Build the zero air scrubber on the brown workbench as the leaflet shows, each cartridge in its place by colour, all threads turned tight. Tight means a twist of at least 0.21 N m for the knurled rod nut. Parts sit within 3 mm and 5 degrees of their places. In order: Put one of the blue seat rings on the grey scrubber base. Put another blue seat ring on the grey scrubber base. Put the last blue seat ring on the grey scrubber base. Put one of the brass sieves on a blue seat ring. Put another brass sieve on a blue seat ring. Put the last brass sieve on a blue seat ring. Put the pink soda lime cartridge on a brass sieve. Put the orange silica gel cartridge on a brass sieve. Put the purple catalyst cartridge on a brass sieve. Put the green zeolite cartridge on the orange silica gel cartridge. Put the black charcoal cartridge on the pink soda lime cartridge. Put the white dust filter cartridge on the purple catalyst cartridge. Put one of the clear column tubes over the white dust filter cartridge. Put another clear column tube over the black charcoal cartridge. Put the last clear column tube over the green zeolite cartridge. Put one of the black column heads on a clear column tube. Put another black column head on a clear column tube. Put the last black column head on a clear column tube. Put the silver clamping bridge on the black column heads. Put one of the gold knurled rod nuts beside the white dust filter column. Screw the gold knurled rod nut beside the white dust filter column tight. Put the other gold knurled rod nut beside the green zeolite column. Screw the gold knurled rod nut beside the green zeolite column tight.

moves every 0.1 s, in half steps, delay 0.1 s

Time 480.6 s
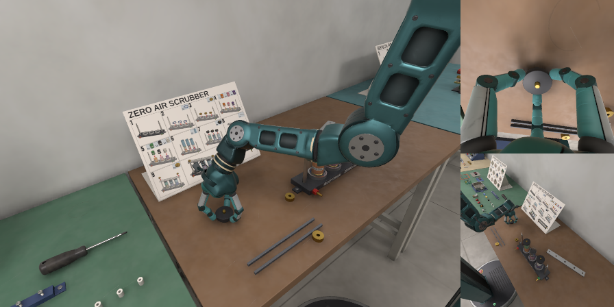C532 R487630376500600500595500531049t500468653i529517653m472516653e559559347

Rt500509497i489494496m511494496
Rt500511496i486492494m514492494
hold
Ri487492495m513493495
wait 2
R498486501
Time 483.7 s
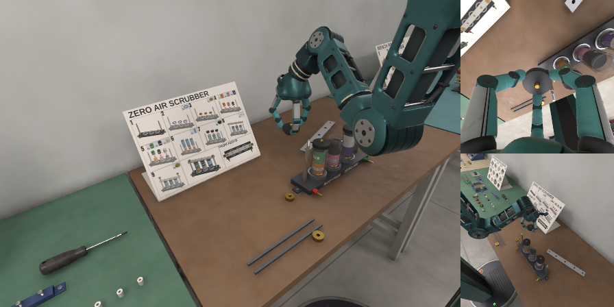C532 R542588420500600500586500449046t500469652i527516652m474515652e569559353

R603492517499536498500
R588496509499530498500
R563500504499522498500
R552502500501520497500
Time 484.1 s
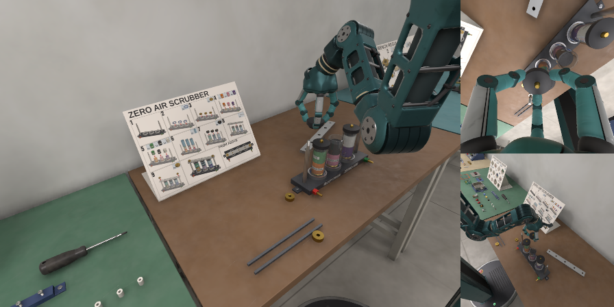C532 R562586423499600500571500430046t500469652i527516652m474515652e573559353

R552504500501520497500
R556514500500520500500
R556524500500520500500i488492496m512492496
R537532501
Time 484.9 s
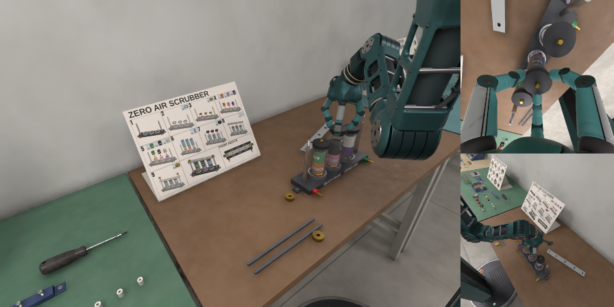C532 R579594423500600500555500416046t500469652i527516652m473515652e574560349

Ri488491495m512492495
Ri488491495m512492495
Ri488491495m512492495
Ri488491495m512492495
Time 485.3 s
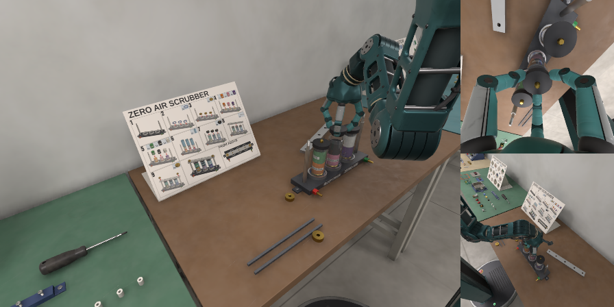C532 R579594424500600500555500416046t500469652i527516652m473515652e574560348

Ri488491495m512492495
Ri488491495m512492495
Ri488491495m512492495
R500502500i488491495m512492495
R500512500i488491495m512492495
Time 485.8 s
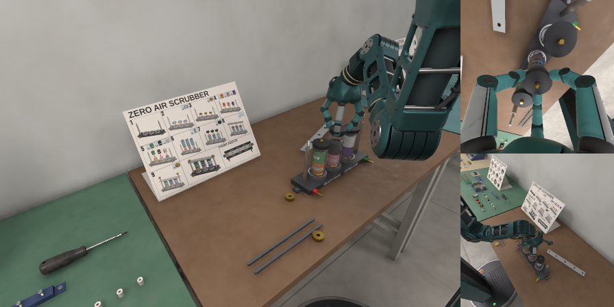C532 R579594424500600500555500416046t500469652i527516652m473515652e574560348

R497522499i488491495m512492495
R497524499i488491495m512492495
R499522498i488491495m512492495
R500512500i488491495m512492495
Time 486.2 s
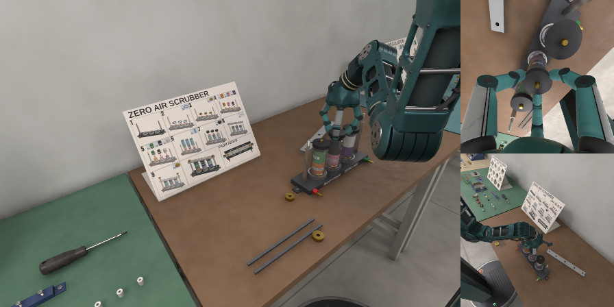C532 R578598424500600500555500416046t500469652i527516652m473515652e574560347

R500504500i488491495m512492495
Ri488491495m512492495
R500500500i488491495m512492495
Rt500508498i491493497m509494497
Rt500503499i497498499m503498499
Rt500499500i501500500m499500500
Rt500499500
Rt500498500i501501500m499501500
Rt500498500i502501500m498501500
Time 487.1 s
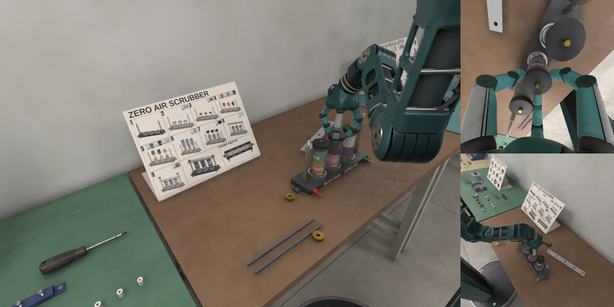C532 R578600423500600500555500416050t500467652i529517652m472516652e574560347

Rt500496500i504502500m495503500
Rt500496500
hold
hold
hold
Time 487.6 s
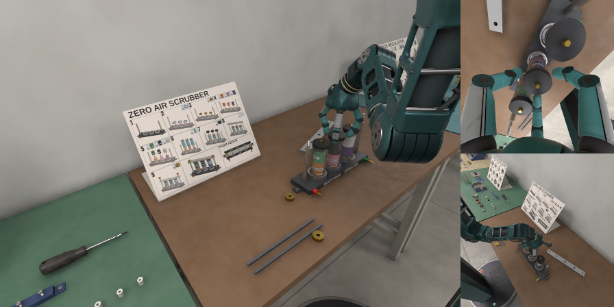C532 R578600423500600500555500416059t500462652i533519652m467519652e574560347

hold
R500488500t500498500i502501500m499501500
R501476502
R502472508500498500500
R503474519
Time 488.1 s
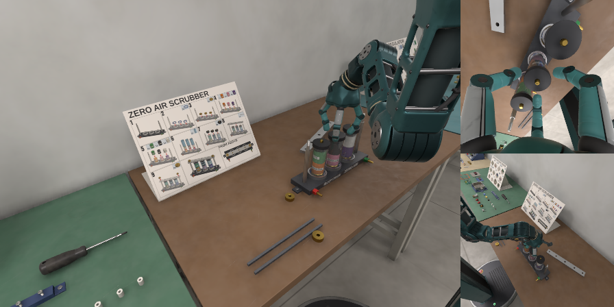C532 R579597424500600500555500416062t500460652i534520652m466520652e574560347

R506468542498494501500
R509460561498490501500
R510462560500492500500
R507470548500494500500
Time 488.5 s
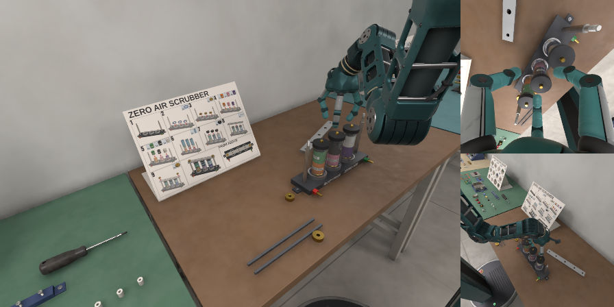C532 R580589434500600500559500419063t500460652i535520652m466520652e577558359

R505476540500494500500
R506478542500492500500
R511478564502488499500
R515480591502486499500
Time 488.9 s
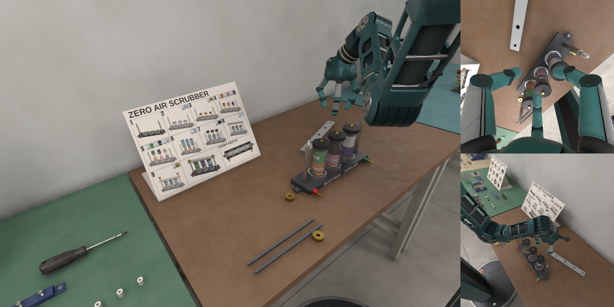C532 R582584444500600500564499423063t500460652i535520652m466520652e579554370

R519494612501484502500
R520512618501482502500
R516526602500482500500
R513532586502486499500
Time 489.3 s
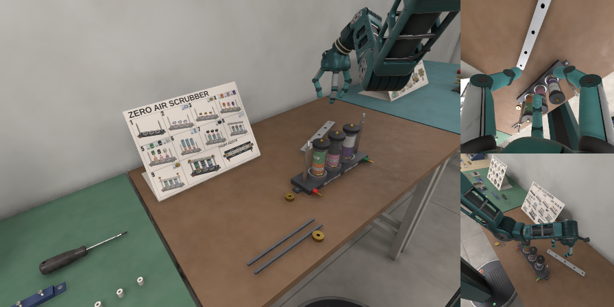C532 R586585470500600498574499433063t500460652i535520652m466520652e585539395

R511528569504488500500
R509522552504490500500
R506514533
hold
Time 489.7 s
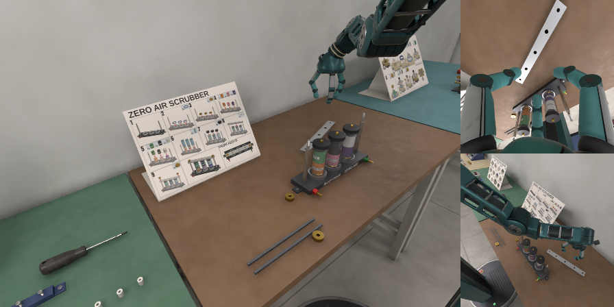C532 R588590481500600499578500438063t500460652i535520652m466520652e587527405

R501502502
R499502498500500500500
hold
R500500500
